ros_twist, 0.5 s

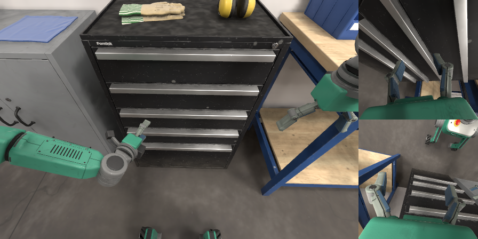R 371 -294 385, 0 0 -100, 0 100 0, 116. L 517 152 163, 91 -23 -33, 25 -33 91, 65. Base. Head 2 49. Camera 120 3 701, 65 2 -76, 3 -100 0

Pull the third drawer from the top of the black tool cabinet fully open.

right_twist: {linear: {x: 0.000, y: 0.000, z: 0.000}, angular: {x: 0.00, y: 0.00, z: 0.00}}
right_gripper: {position: 0.116}
left_twist: {linear: {x: 0.080, y: 0.033, z: -0.069}, angular: {x: -0.40, y: -0.40, z: 0.40}}
left_gripper: {position: 0.065}
cmd_vel: {linear: {x: 0.000, y: 0.000}, angular: {z: 0.000}}
head: {pan: 0.00, tilt: 0.00}
